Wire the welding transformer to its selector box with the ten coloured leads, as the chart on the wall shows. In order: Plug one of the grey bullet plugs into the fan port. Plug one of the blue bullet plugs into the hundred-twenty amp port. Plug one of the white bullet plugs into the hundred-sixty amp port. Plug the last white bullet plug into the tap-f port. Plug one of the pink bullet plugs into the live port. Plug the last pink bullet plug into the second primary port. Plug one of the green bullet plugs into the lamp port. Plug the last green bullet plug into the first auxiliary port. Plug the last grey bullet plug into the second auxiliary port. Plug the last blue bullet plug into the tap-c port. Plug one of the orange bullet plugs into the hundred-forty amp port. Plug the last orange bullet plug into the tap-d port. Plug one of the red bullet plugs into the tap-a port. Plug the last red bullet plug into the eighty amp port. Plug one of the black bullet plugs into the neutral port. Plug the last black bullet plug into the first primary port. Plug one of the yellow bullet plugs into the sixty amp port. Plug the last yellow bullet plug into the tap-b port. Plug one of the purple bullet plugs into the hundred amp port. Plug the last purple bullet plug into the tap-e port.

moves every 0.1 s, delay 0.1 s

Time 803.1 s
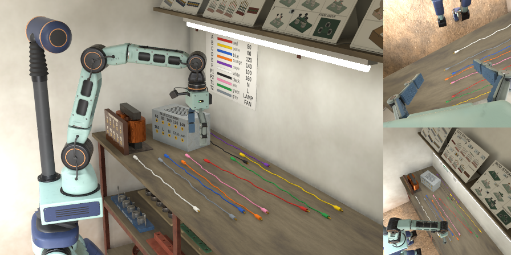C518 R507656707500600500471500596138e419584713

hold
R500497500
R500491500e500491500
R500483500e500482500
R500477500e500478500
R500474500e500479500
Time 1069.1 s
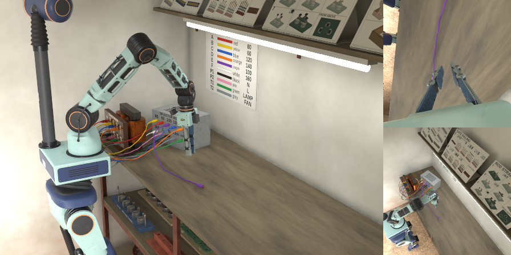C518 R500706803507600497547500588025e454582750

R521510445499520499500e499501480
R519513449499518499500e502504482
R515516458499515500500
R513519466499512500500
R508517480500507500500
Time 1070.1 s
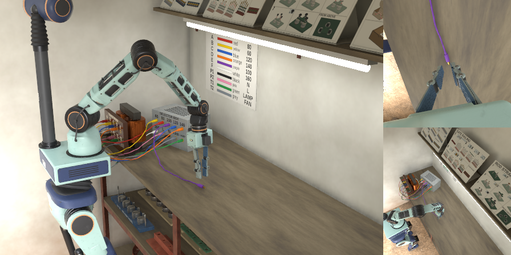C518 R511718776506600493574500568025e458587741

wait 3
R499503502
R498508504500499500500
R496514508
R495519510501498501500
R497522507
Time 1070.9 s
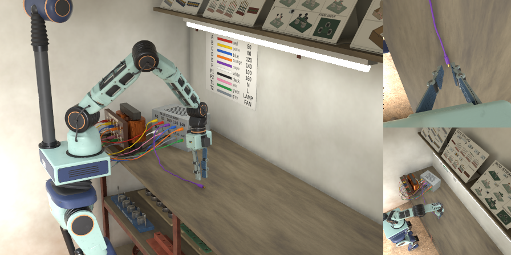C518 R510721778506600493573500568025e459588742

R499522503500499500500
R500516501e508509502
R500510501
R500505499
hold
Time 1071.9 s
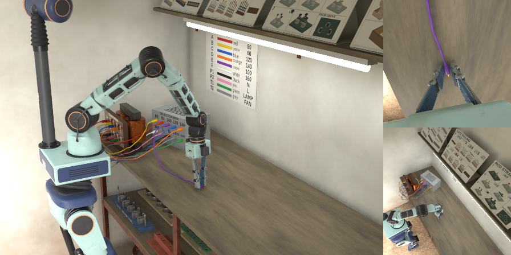C518 R509731780506600494572500569013e464594745

hold
hold
hold
hold
R500494500500499500500
R499485501500498500500
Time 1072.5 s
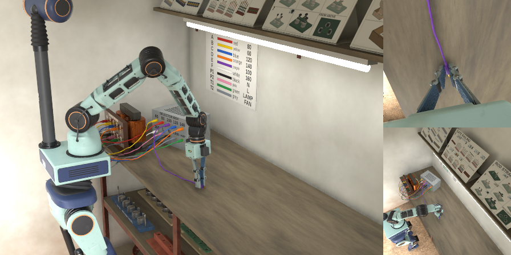C518 R509731780506600494572500570012e464593744

R494473504500495500500
R487465510500492500500
R473467520500488500500e476476501
R459474530500486501500e476477507
R452482535500485501500e478479514
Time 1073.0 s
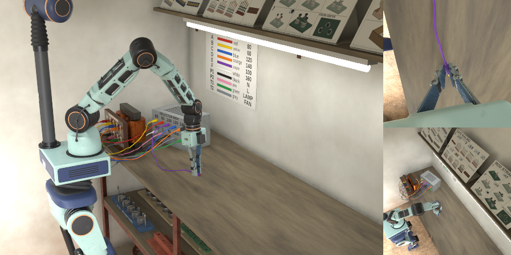C518 R500716786507600495561499580012e452581745

R450487537500485501500e481483517
R448490538500485501500e482485518
R449490537500486501500e483488518
R448490537500485501500e483489518
R449490537500485501500e484491517
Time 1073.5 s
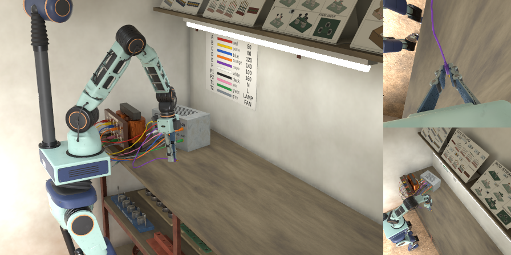C518 R472708805509600496536500593012e441572755

R449490537501486501500e486493517
R448490538501486501500e488494518
R450490537500486501500e491496519
R450490537500485501500e492498520
R449489538501485501500e494500521
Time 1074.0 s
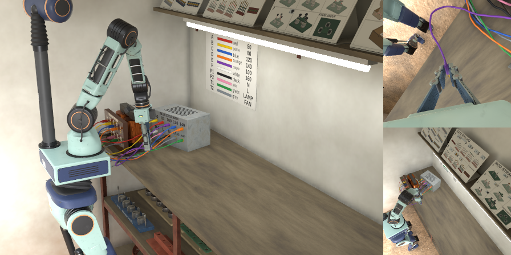C518 R447703823509600499512500599012e435569764

R449489537501486501500e497503523
R450490538500486501500e499506526
R451491539500485501500e500508530
R453492543500484501500e501512534
R456493546501484500500e502516538
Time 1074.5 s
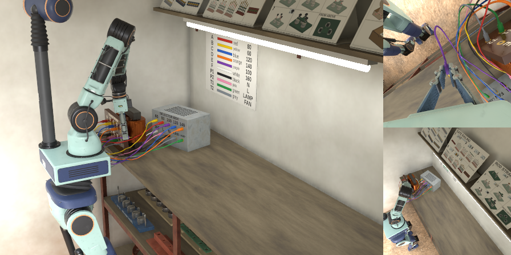C518 R418698843509600501484501599012e432571778

R462496551501484500500e504521543
R469500553501484501500
R482511546501487501500
R492520536501491500500
R499519521501495500500
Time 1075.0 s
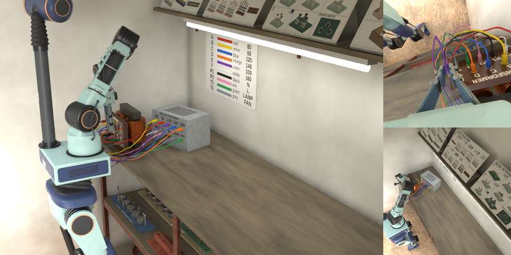C518 R399699871508600503455501589012e433586805

R503513508
R504507502
R502504500
hold
R501500500
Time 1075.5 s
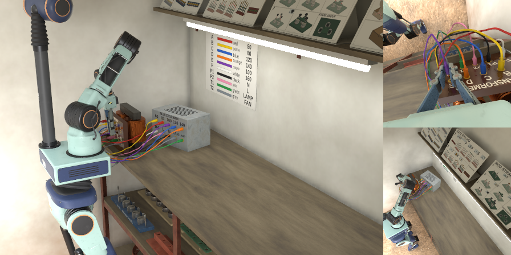C518 R399704875508600504453500588012e434588808

hold
hold
hold
R503499502500499500500
R507499504
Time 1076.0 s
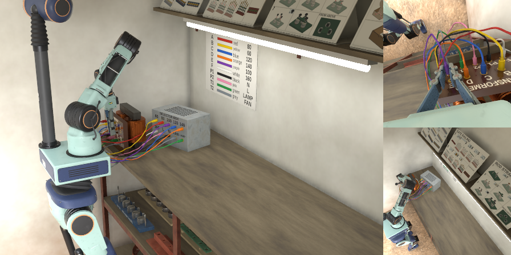C518 R400704875508600504453500588012e434589808

R507499504e507505500
R506500503500500501500e506504500
R506500503e504502499
R505500503e502502500
Re501501500
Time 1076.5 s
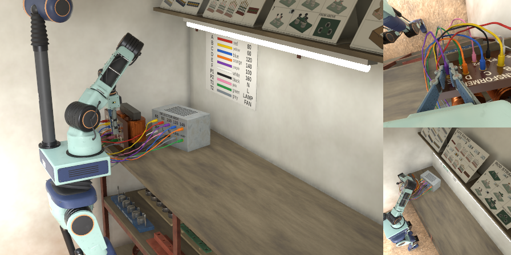C518 R403704877506600504452500588012e436590807

hold
R502500501
hold
R503500502
R506500503
R510500505
R514500507
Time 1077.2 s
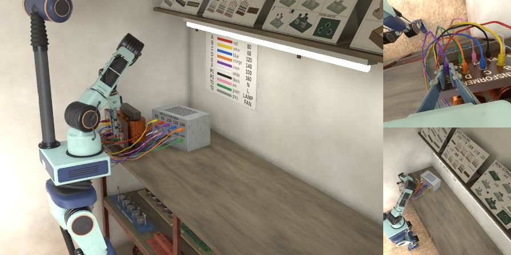C518 R404704877506600504452500588012e437591807

R515500507
R514501507
R512501506
R505500502
R501500500
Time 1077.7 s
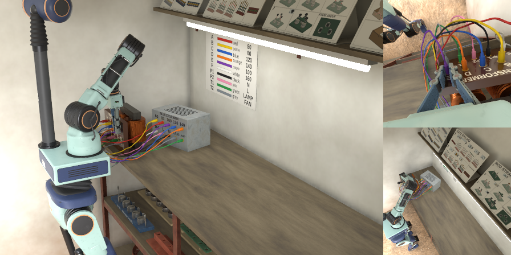C518 R406704878505600503452500588012e438592807

R501500500
R501500500
hold
R501500500500500499500
hold
R501500500500500500512
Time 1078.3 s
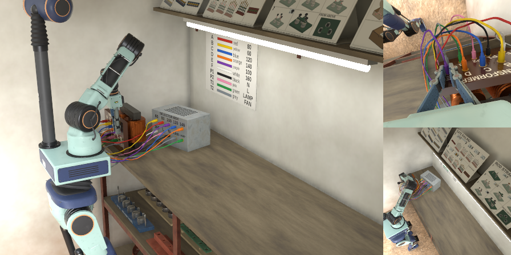C518 R406704878507600504452500588012e437591807

R501500500500500500500
hold
hold
hold
hold
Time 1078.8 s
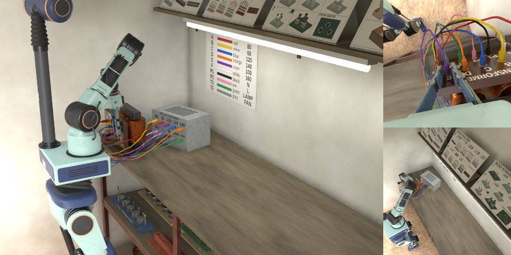C518 R406704878507600504452500588024e437591807

R498494499
R496487498500500500504
R493476496e497490490
R491465495500500500531e495486486
R489454494e491481482
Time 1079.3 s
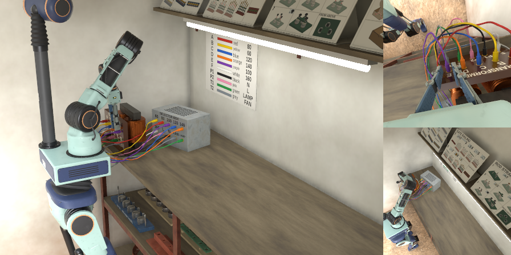C518 R403694876507600504452500588034e435586803

R487448494500500500540e489479481
R488452494500500500536e489482483
R490459495499500500530e490486487
R493473496e493492492
R495483498e496496495
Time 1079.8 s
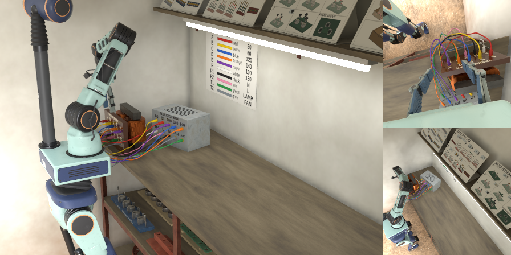C518 R397670873507600504452500588089e430577794

R498493499
hold
hold
hold
hold
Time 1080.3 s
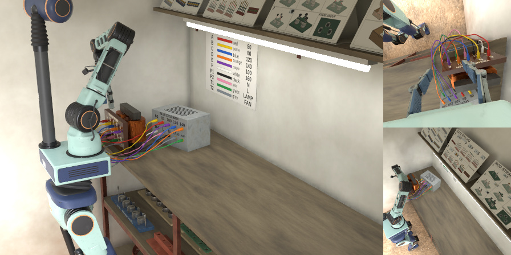C518 R397669873507600504452500588089e429577794

hold
hold
hold
hold
hold
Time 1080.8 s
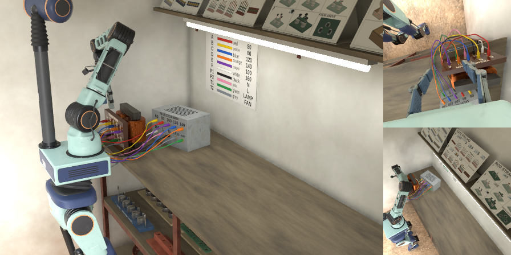C518 R397669873507600504452500588089e429577794

done
